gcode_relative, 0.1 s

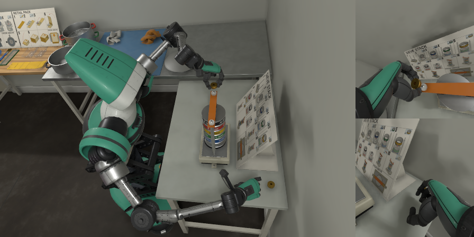R 646 -170 69, -13 50 -86, 91 41 10, 22, tips 17 21 106, 17 72 107, 6 44 74, -10 40 66, -22 39 59. L 491 146 351, 1 -1 -100, -87 -50 0, 23, tips 15 -27 125, 23 -64 125, 6 -65 125, -10 -43 56, -22 -42 51. Base. Camera 593 -655 1113, -23 60 -76, 97 17 -16

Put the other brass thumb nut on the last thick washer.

T1 G91 G1 X21.3 Y3.8 Z-3.2 A-5.8 B-1.5 C0.6 S21.7
T2 G91 G1 X-0.4 Y-0.2 Z-0.1 A0.0 B0.0 C0.0 S7.6
